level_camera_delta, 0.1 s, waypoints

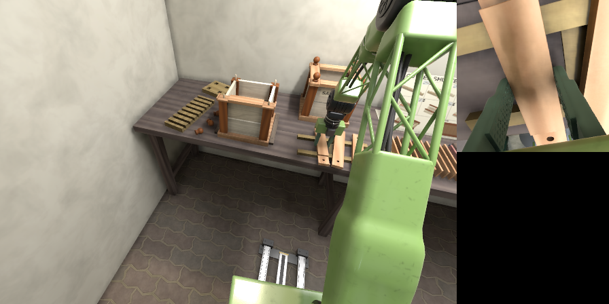R 451 700 736, 0 100 0, 98 0 -21, 46. Base. Camera 723, 0 71 70, 100 0 0

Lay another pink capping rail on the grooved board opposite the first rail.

R500478500500500500486 B500500500
